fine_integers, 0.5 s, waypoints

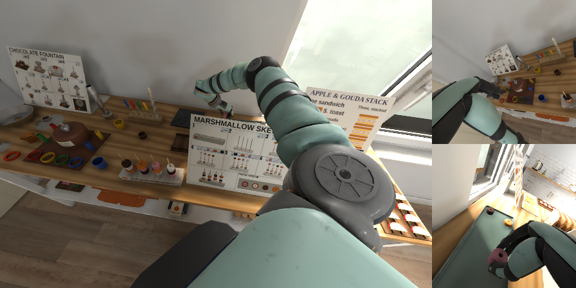R 525 -489 113, 19 -26 -95, -80 -59 0, 18, tips 13 22 105, 18 54 105, 3 52 105. L 414 145 519, 0 0 -100, -100 0 0, 81, tips 13 10 103, 18 -89 104, 3 -90 105. Base. Head -39 47. Camera 108 -51 607, 46 -43 -78, -62 -78 6
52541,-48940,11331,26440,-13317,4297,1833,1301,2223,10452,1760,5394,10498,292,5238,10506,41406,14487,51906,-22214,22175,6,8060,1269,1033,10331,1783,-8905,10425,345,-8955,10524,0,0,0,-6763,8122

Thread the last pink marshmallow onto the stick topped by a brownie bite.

60826,-40272,13934,28028,-10431,4721,336,1308,2746,10355,1748,5113,10431,312,4964,10401,41455,14552,51878,-22220,22187,-12,8060,1269,1033,10331,1783,-8905,10425,345,-8955,10524,1,3,2,-6768,8121
